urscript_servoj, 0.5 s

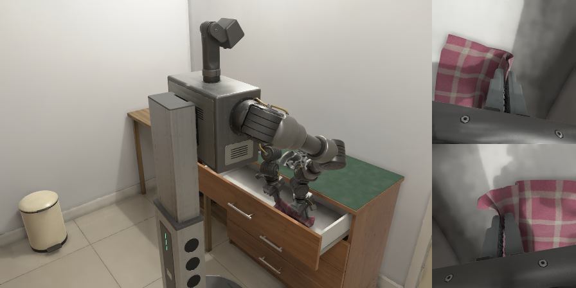R joints 63 6 -126 71 -35 -32 58, 507 -88 669, 33 4 -94, -94 -10 -33, 5. L joints 63 5 -125 75 -42 -36 75, 489 95 677, 33 3 -94, 94 9 33, 4. Torso joints 807. Base. Camera -562 -1012 1670, 48 77 -41, 85 -53 -2
servoj([1.0958, 0.1074, -2.1920, 1.2465, -0.6159, -0.5510, 1.0105]) # right
rq_move(244) # right
servoj([1.1055, 0.0873, -2.1883, 1.3064, -0.7410, -0.6236, 1.3142]) # left
rq_move(246) # left
set_torso([0.807])
set_base([0.000, 0.000, 0.0000])

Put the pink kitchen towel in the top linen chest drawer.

servoj([1.0729, 0.1121, -2.1647, 1.2249, -0.6126, -0.5688, 0.9823]) # right
rq_move(246) # right
servoj([1.0965, 0.0832, -2.1980, 1.2857, -0.7162, -0.6258, 1.2995]) # left
rq_move(255) # left
